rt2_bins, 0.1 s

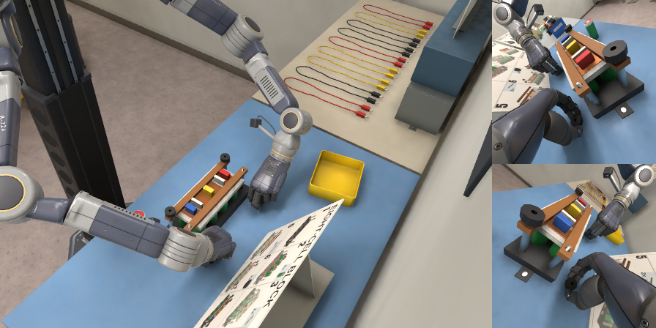R 522 -125 19, -1 0 -100, 2 100 0, 18, tips 16 30 124, 24 64 125, 6 62 125, -10 43 56, -22 42 51. L 524 97 20, 0 0 -100, 1 100 0, 18, tips 14 -30 124, 24 -63 126, 6 -63 125, -10 -43 56, -22 -42 51. Base. Camera 830 -519 889, -34 59 -73, 83 55 5

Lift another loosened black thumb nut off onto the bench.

0 128 129 127 128 128 128 248 128 128 128 128 128 128 128 128 128 128 128 128 128 128 128 128 128 128 128 128 128 248 128 128 128 128 128 128 128 128 128 128 128 128 128 128 128 128 128 128
